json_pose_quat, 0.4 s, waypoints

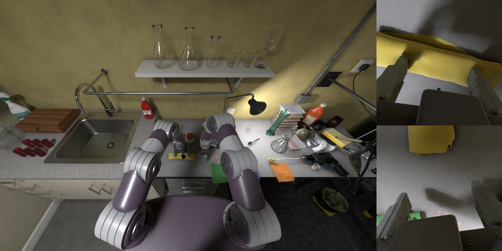R 489 -114 850, 0 0 -100, 100 0 0, 94. L 496 49 831, 0 -1 -100, 6 -100 1, 92. Base. Head 0 48. Camera 23 -1 1694, 67 0 -74, 0 -100 0
{"right": {"position": [0.489, -0.114, 0.850], "rotation": [0.001, -0.705, -0.709, 0.001], "gripper": 0.094}, "left": {"position": [0.496, 0.049, 0.831], "rotation": [0.006, 1.000, 0.030, 0.002], "gripper": 0.092}, "base": [0.000, 0.000, 0.000], "head": [-0.002, 0.838]}

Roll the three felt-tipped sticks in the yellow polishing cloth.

{"left": {"position": [0.495, 0.050, 0.829], "rotation": [0.002, 1.000, 0.029, 0.002]}}
